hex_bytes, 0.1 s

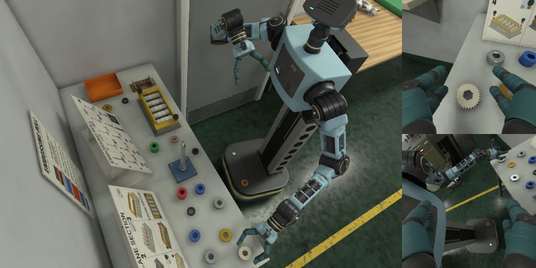R 252 681 736, 44 63 -64, -89 41 -20, 112, tips 19 -66 131, 19 66 131, -19 66 131, -19 -66 131. L 261 1052 152, -63 54 -56, -68 -1 74, 71, tips 19 44 131, 19 -43 131, -19 -43 131, -19 43 131. Base. Camera 1893, 6 83 55, 100 -7 0

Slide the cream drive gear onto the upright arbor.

8008008008008008000008008008008008008008008008008008008007E78008148008008005D88008008008008118008008118008007EE800800800800
